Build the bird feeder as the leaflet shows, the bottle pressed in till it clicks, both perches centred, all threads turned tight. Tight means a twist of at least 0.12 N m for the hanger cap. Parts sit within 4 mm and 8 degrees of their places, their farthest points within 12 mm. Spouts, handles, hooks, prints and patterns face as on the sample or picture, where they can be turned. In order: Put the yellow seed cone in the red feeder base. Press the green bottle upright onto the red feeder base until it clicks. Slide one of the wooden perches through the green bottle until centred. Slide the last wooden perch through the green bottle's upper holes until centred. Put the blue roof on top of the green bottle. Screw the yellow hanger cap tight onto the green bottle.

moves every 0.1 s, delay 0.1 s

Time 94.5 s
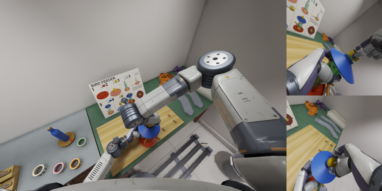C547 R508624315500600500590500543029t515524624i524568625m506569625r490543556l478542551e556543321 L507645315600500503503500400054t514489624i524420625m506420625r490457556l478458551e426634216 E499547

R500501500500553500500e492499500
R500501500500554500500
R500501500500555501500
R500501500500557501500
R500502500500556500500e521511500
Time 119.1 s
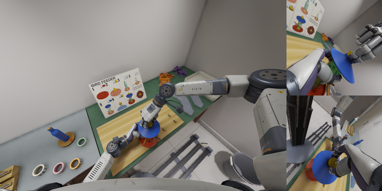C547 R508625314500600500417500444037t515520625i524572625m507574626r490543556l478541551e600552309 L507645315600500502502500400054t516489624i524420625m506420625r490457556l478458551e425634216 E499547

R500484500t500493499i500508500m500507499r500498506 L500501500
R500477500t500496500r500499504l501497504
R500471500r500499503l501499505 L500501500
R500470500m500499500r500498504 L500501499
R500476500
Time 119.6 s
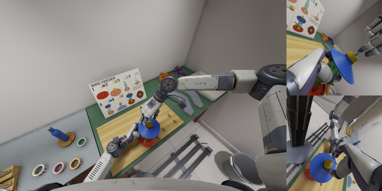C547 R508613314500600500417500444049t515515624i524578625m507579625r490540562l479539558e602546308 L507646315600500502502500400054t514489624i524421625m506421625r490457556l478458551e426634216 E499547

R500485500r500499503l500500502 L500501500
R500493500
R500498500r500501501
Rr500501501
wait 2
Lt501492500i500503500m500504499
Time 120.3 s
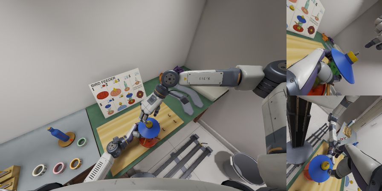C547 R508609314500600500417500444049t515515624i524578625m507578625r490540566l478539560e602544307 L507646315600500502502500400056t515491625i524420625m506420625r490457556l478458551e426634216 E499547

Lt501500500i500501500m500501500
Lt500502500i500498500m500498500
L499500500t500504500i500496500m500496500
L496500499t500508500i500489500m500489500r500501502l500501501
L490500499t500506500r500503503l501503503
L480500500t500503500i500495500m500494500r500502506l501502505
L470500500m500499500r500501504
L462500499l500500502
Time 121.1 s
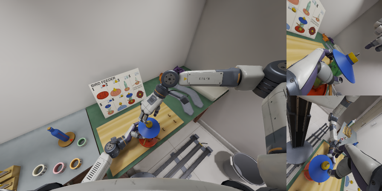C547 R508609314500600500417500444049t515515624i524578625m507578625r490540566l478539560e602544307 L501646315600500502502500400073t515497625i524409625m506409625r490460561l479461555e422633215 E499547

L458500499r500500502l500500503
L460500499
L466500499r500500502l500500503
L475500500r500500502
L485500500r500500502
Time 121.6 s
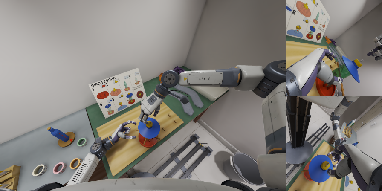C547 R508609314500600500417500444049t515515624i524578625m507578625r490540566l478539560e602544307 L482646314600500502502500400073t515497625i524410625m506409625r490460564l478461559e415629212 E499547

L493500500r500500502l501500501
hold
hold
hold
hold
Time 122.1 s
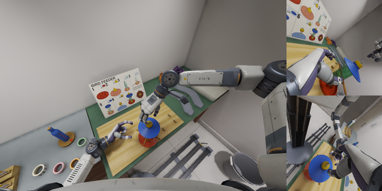C547 R508609314500600500417500444049t515515624i524578625m507578625r490540566l478539560e602544307 L479646314600500502502500400073t515497625i524410625m506409625r490460566l479461560e414629211 E499547

hold
hold
hold
hold
hold
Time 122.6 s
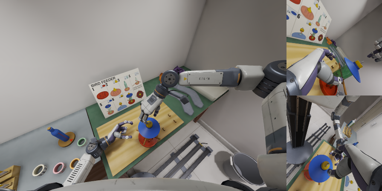C547 R508609314500600500417500444049t515515624i524578625m507578625r490540566l478539560e602544307 L479646314600500502502500400073t515497625i524410625m506409625r490460566l479461560e414629212 E499547

done
